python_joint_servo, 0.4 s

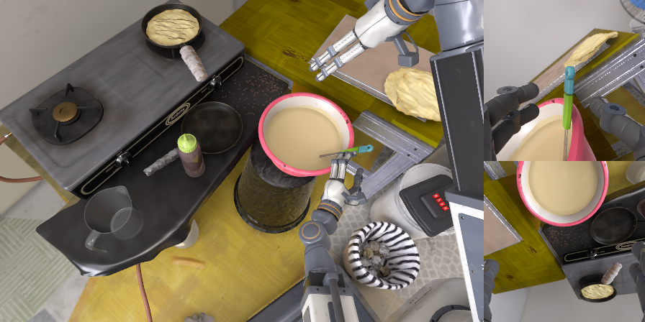R joints 9 125 171 0 -104 -99, 616 -257 455, 35 -6 -93, 1 100 -5, 126, tips 0 -75 146, 12 74 147, -12 74 147. L joints -36 67 18 119 -35 -78, 473 -290 157, 40 -92 -6, -69 -25 -67, 50, tips 0 34 145, 12 -33 146, -12 -33 146. Torso joints 335. Camera 370 163 878, 35 -25 -90, -55 -84 2
right.servo_j([0.151, 2.182, 0.171, -0.002, -1.817, -1.722])
right.gripper.move(0.126)
right.move_thumb(0.000, -0.075, 0.146)
right.move_index(0.012, 0.074, 0.147)
right.move_middle(-0.012, 0.074, 0.147)
left.servo_j([-0.628, 1.169, 0.018, 2.070, -0.617, -1.369])
left.gripper.move(0.050)
left.move_thumb(0.000, 0.034, 0.145)
left.move_index(0.012, -0.033, 0.146)
left.move_middle(-0.012, -0.033, 0.146)
torso.move(0.335)

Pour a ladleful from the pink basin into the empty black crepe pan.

left.servo_j([-0.657, 1.165, 0.024, 2.131, -0.554, -1.421])
left.gripper.move(0.035)
left.move_thumb(0.000, 0.026, 0.145)
left.move_index(0.012, -0.025, 0.146)
left.move_middle(-0.012, -0.025, 0.146)
